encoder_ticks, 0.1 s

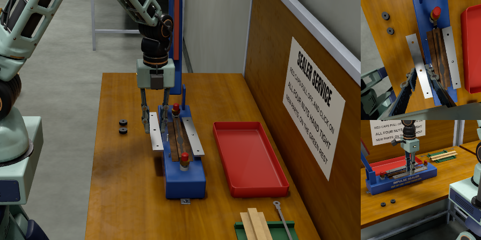R joints 3 25 39 118 -23 44 -42, 392 207 112, 1 0 -100, 100 5 1, 27. Torso joints 383. Base. Camera 324 -1057 806, 9 88 -47, 100 -9 4
2082,2336,2492,3392,1783,2545,1566,27,383,0,0,2048

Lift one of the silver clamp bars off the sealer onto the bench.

2060,2334,2479,3446,1770,2495,1610,0,383,0,0,2048
